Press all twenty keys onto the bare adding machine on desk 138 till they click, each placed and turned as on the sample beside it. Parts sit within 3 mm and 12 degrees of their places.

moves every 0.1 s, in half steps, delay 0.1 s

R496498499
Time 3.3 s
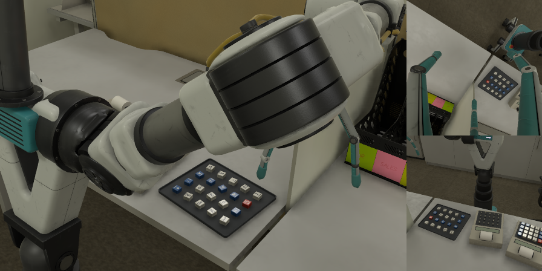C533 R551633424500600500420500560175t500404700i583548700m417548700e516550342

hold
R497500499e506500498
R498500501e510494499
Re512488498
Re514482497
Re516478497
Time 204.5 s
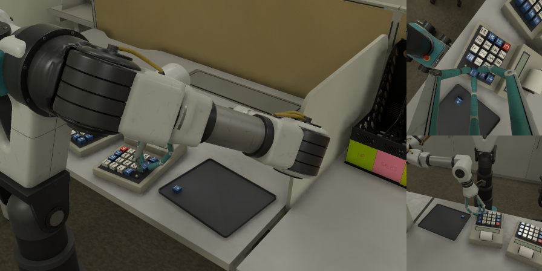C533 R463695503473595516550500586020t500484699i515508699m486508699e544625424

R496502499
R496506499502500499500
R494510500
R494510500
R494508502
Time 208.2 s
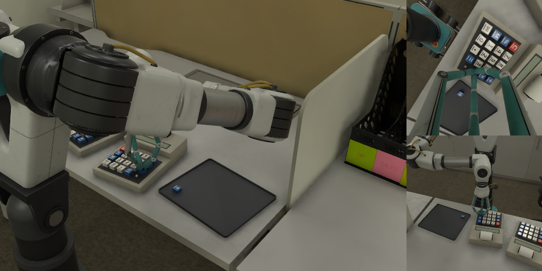C533 R461696504500600501550499587001t500495700i507503700m493503700e533621447

Rt500505498
Rm506498498
Rm505498499
hold
R499512498
R499498498
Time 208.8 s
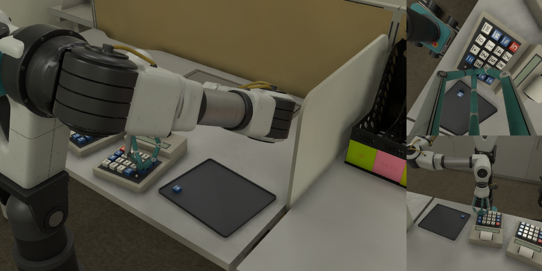C533 R461696504500600501550500587000t500495699i506503699m494503699e533621447

R502488495499498498500t500502499i497498499m503499499
R508482493499496498500t500495500i503502500m497502500
R521478486500490500500t500487500i510506500m490506500
R539480478500484500500t500485500i512507500m488507500
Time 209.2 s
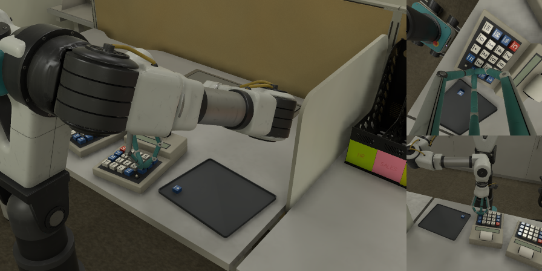C533 R462694503500600500549500587004t500492699i507504699m493504699e534620447

R559486469500478500500t500490500
R576494463500472500500
R581506459500468500500
R579518460500468500500e550476425
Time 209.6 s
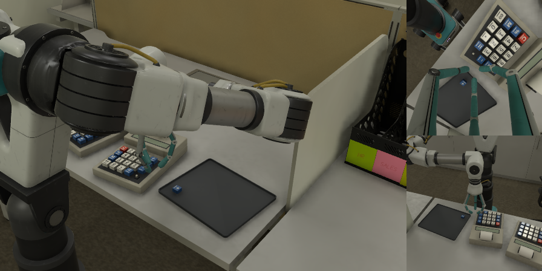C533 R473692498500600500536500593029t500479699i518510699m482511699e543616436

R568528465499470498500
R550534474499474498500
R530534483500480500500
R514528493500488500500
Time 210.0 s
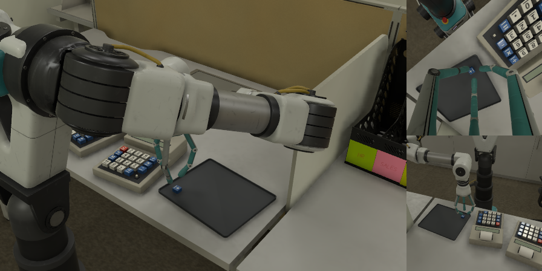C533 R484698492500600500519500598029t500479699i518511699m482511699e548614427

R505518496
hold
hold
hold
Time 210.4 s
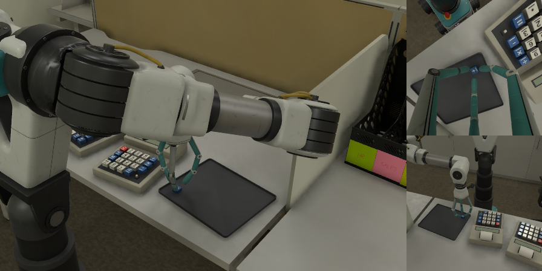C533 R486701491500600500516500599029t500479699i518511699m482511699e548615426

R498506501
R498514501
R497520499499502498500
R497520499t500502500i498499500m502499500
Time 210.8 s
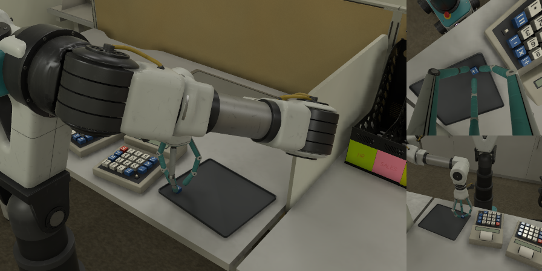C533 R486703491500600500516500599029t500479699i518511699m482511699e548616426

R496516499t500504500i496498500m503498500
Rm503498500
R498504501t500504500i496498500m503498500
Rt500504500i497498500m504498500
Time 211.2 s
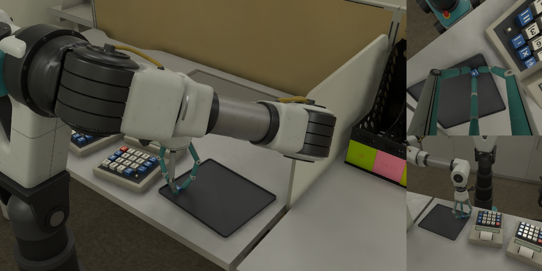C533 R486705491501600500517500599021t500484699i514508699m485509699e547617426

Rt500501500m502499500
R497500499t500502499i497498499m503497499
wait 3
R497492499500496500500
R496486499501490502500
R492474501501472502500
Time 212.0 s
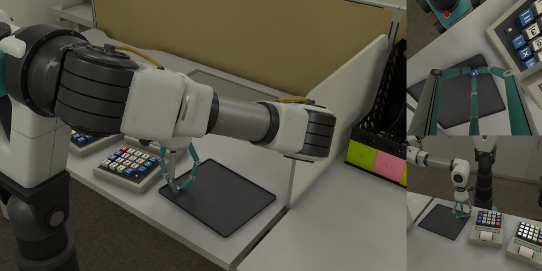C533 R485705491500600500514500599020t500484699i513508699m485508699e547617426

R488466502503450503500
R478460504505430507500
R468460505507420508500e513460506
R460464506510414511500e511462507
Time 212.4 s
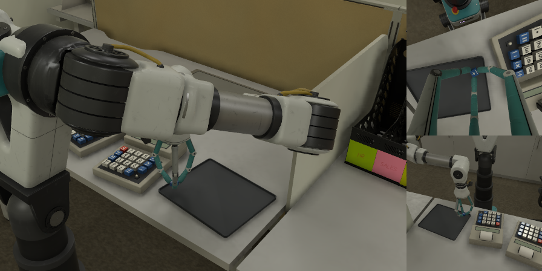C533 R482699492497600502479497598020t500484699i513508699m485508699e549612427

R454470508513412512500
R452476508517412511500
R450482509519412512500
R448488510521412512500
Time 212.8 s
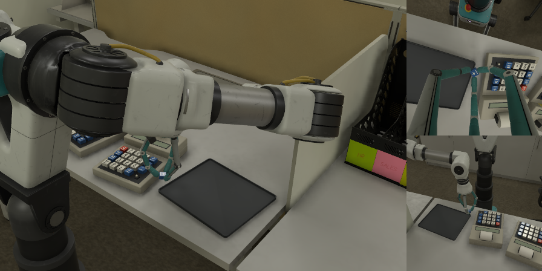C533 R474694494487599507433486573020t500484699i513508699m485508699e550608428

R446492510523412511500
R446498508526414508500e501490504
R450500507528418507500
R458506506525430506500
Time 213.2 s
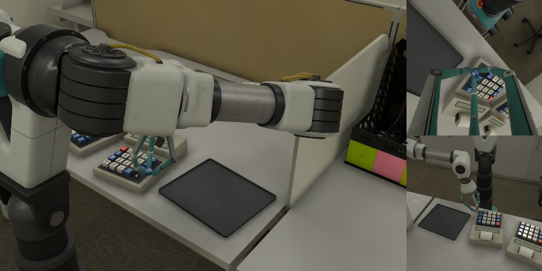C533 R464694496477597512407474527020t500484699i513508699m485508699e550606430

R467508507521444505500
R476508504514464504500
R484506503509480501500
hold
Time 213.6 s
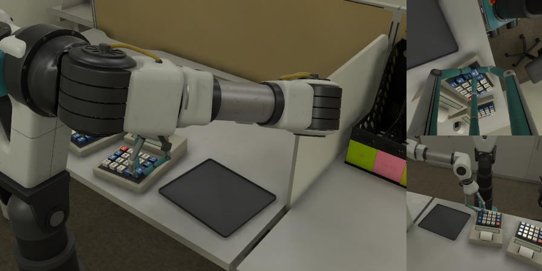C533 R460695497471595514404471499020t500484699i513508699m485508699e549607430

hold
hold
R497502499503500501500
R496506499
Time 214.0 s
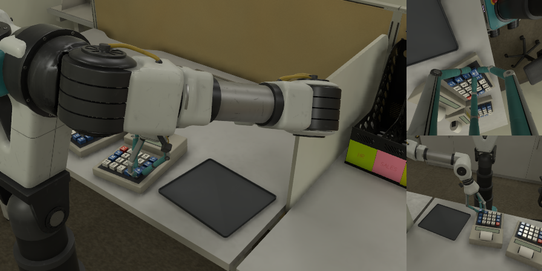C533 R459695497471594515404471498020t500484699i513508699m485508699e549607430

R494510500503500501500
R494510502
R494508502
R496506499
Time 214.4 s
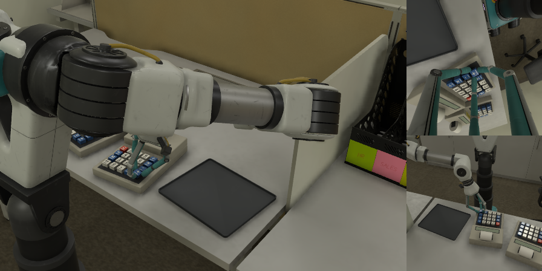C533 R459697497470594516405470497020t500484699i513508699m485508699e549609429

hold
hold
hold
R498496501
R498494501
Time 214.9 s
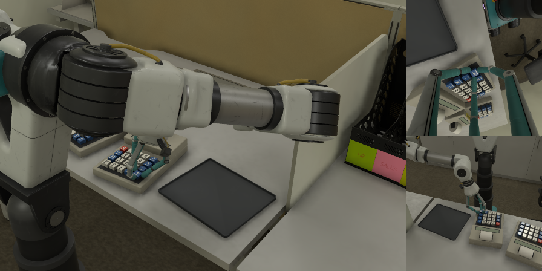C533 R459698497470594516405470497020t500483699i513508699m485508699e549609429

R500492500501500502500
R499492498501500504500
R499496498
R497502499
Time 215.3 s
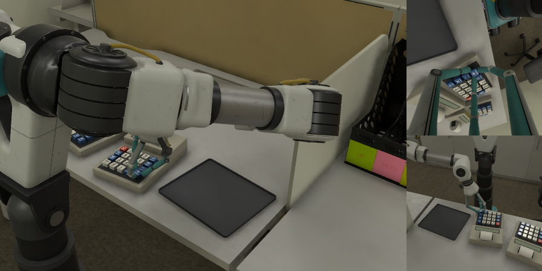C533 R459697497469593517405469497020t500483699i513508699m485508699e550609428

R496504501
R494506502
hold
hold
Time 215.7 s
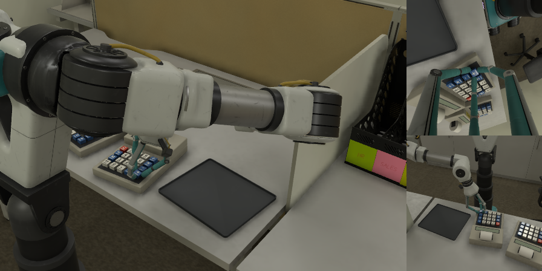C533 R459698497468593517405468497020t500483699i513507699m485508699e549609428

hold
Rt500501500i499500500m501498499
Rt500501500i500500501m501500500
Rt500499500i501501500m499501500
Rt500498500i502501500m498501500
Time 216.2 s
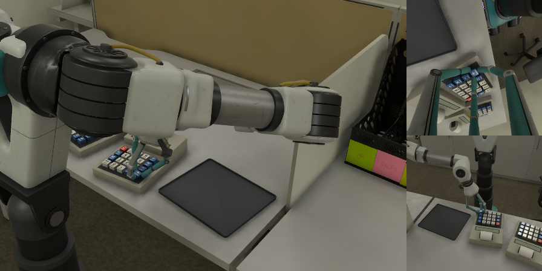C533 R459698497468593517405468497021t500482699i514508700m485508699e549610428

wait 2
Rm498502501
Rm497502501
Rm497503501
Rm496503501
hold
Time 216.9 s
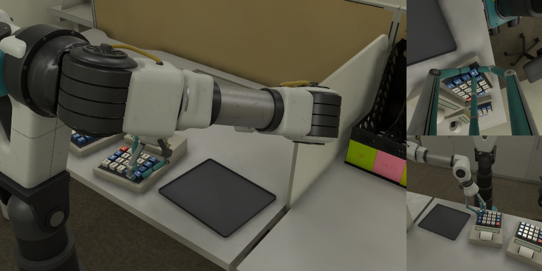C533 R459698497468593517405468497024t500481699i515509700m485508699e549610428

hold
Rm496504502
Rm495504502
R496490501497500492500
R492482503492500484500
R485476505486500471500
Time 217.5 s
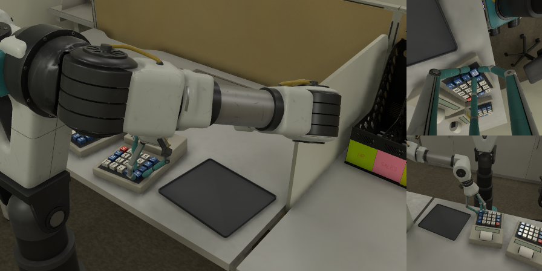C533 R459697497472595515404472498027t500481699i515509700m481511700e548608431

R483476506478500461500t500502500i497499500m503498499
R483484506477500457500t500505500i495498500m506496499
R485490505480500460500
R488498502486500473500t500505500i496497500m505497500
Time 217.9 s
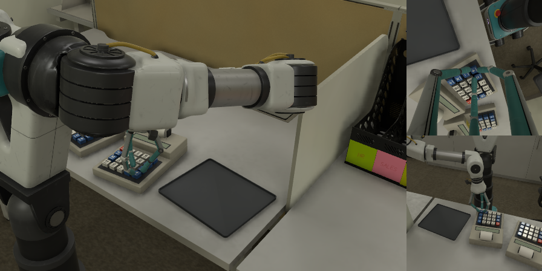C533 R458694498494600503400494500017t500485699i511507700m485509700e539603450

Rt500505500i496497500m504497500
R497502499t500505500i496497500m505497500
R499504498t500505500i495497500m505497500
R497508499t500505500i495497500m505498500
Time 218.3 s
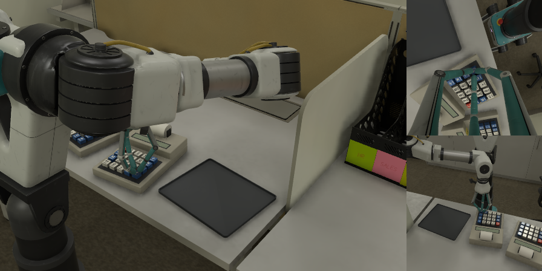C533 R458695498500600500400500500005t500491699i506503700m491505700e536602454

R497512499t500505500i496498500m505498500
R498518501t500505500m505497500
R497522499t500502499i498499499m502499499
R497524499t500505498i493496498m505497498
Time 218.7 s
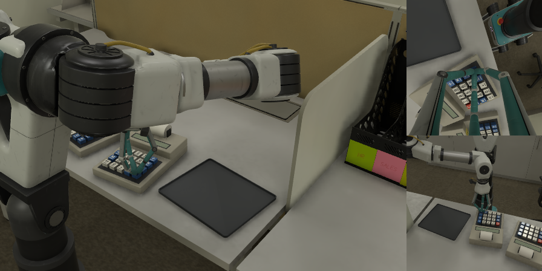C533 R458696498500600501400500500000t500494700i505503700m494504700e535603454

hold
hold
R497506499e502496499
R497492499t500504499i494497499
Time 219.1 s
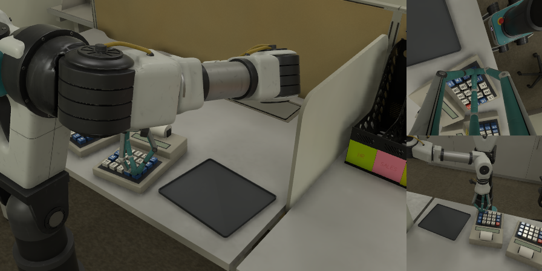C533 R458696498500600501400500500000t500494699i505502699m494503699e535603455

R497480499t500495500i503502500m496502500
R497466499t500478501i519511501m481511501
R495444493t500469500i530517500m472517500
R492424488t500473500i526515500m476514500
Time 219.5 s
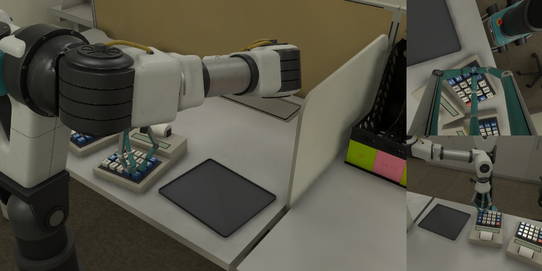C533 R457691498500600500400500500040t500473700i522512701m477513700e536599455

R486408479
R483398474
R480396467
R480398467
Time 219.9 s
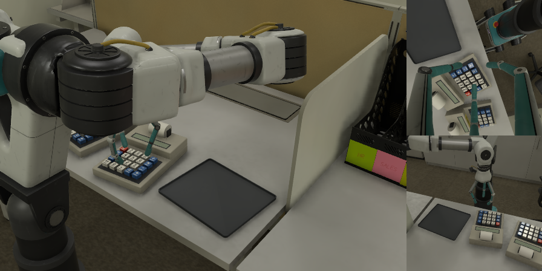C533 R455674494500600501400500500069t500459700i536521700m465520700e537590455

R481410471
R486426477
R489448487
R494466494
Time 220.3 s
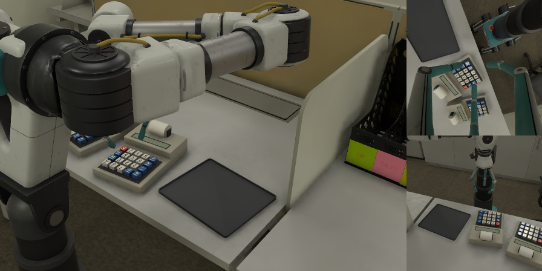C533 R453661489500600501400500500070t500459700i536521700m465521700e538582456

R495482498
hold
hold
hold
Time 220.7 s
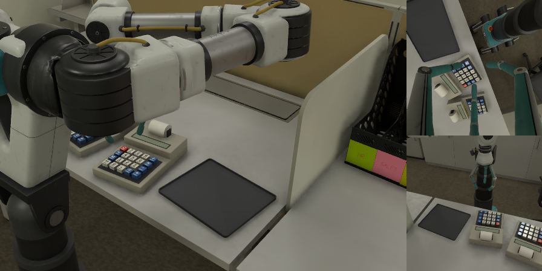C533 R453659489500600500400500500070t500459700i536521700m465521700e537581456

hold
hold
R497498499
hold
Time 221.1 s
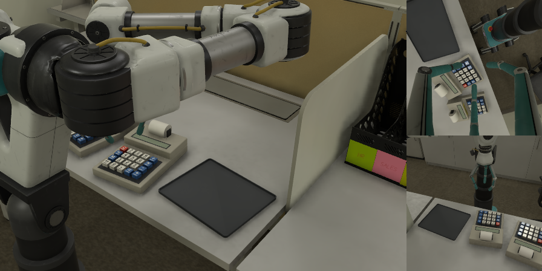C533 R453659489500600500400500500070t500459700i536521700m465521700e537581456

hold
hold
hold
hold
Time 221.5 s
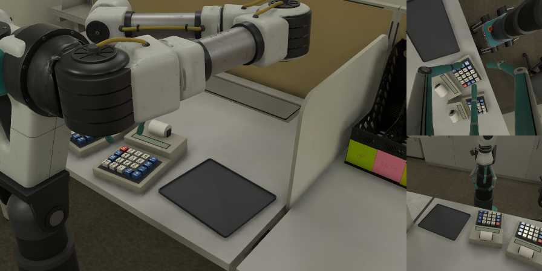C533 R453659489500600500400500500070t500459700i536521700m465521700e538580456

done
